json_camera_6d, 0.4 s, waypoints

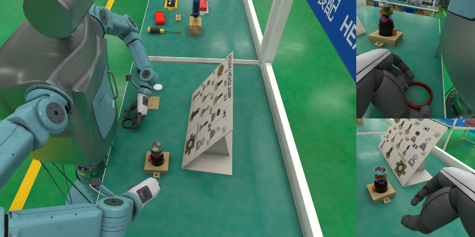R -107 207 781, -26 28 92, 85 -39 36, 12, tips 16 28 124, 15 66 125, 6 43 74. L -219 17 1179, -67 70 25, -47 -66 59, 38, tips 16 -10 114, 15 -83 114, 6 -44 74. Base. Camera 904, 1 -67 -75
{"right": {"position": [-0.107, 0.207, 0.781], "rotation": [-0.457, -0.879, 0.136, 0.850, -0.386, 0.360], "gripper": 0.012, "thumb": [0.016, 0.028, 0.124], "index": [0.015, 0.066, 0.125], "middle": [0.006, 0.043, 0.074]}, "left": {"position": [-0.219, 0.017, 1.179], "rotation": [-0.575, -0.276, -0.770, -0.466, -0.663, 0.586], "gripper": 0.038, "thumb": [0.016, -0.010, 0.114], "index": [0.015, -0.083, 0.114], "middle": [0.006, -0.044, 0.074]}, "base": [0.000, 0.000, 0.000]}

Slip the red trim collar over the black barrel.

{"right": {"position": [-0.107, 0.207, 0.781], "rotation": [-0.457, -0.879, 0.136, 0.850, -0.386, 0.359], "gripper": 0.012, "thumb": [0.016, 0.028, 0.124], "index": [0.015, 0.066, 0.125], "middle": [0.007, 0.044, 0.074]}, "left": {"position": [-0.221, 0.023, 1.183], "rotation": [-0.576, -0.275, -0.770, -0.467, -0.663, 0.586], "gripper": 0.033, "thumb": [0.016, -0.016, 0.107], "index": [0.016, -0.078, 0.107], "middle": [0.006, -0.043, 0.075]}, "base": [0.000, 0.000, 0.000]}
